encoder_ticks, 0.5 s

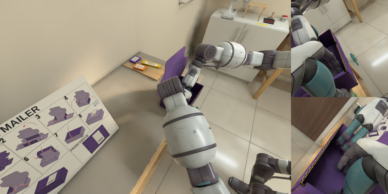R joints 76 33 -52 98 77 -69 -46, 720 -21 825, 16 5 -99, 0 100 5, 55, tips 20 20 153, 30 95 154, 6 96 154. L joints 71 37 -40 99 84 -84 -49, 683 117 840, 0 -1 -100, 3 100 -1, 39, tips 22 -30 152, 30 -90 154, 6 -90 154. Torso joints 417. Base. Camera 581 588 1416, 38 -56 -74, -82 -58 2
2916,2424,1461,3160,2922,1263,1529,55,20,20,153,30,95,154,6,96,154,2853,2467,1594,3171,2999,1090,1485,39,22,-30,152,30,-90,154,6,-90,154,417,0,0,2048

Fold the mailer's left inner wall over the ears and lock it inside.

2892,2422,1470,3141,2946,1290,1495,41,30,28,153,30,95,154,6,96,154,2855,2472,1598,3164,3005,1084,1479,33,22,-34,152,30,-88,154,6,-86,154,416,0,0,2048
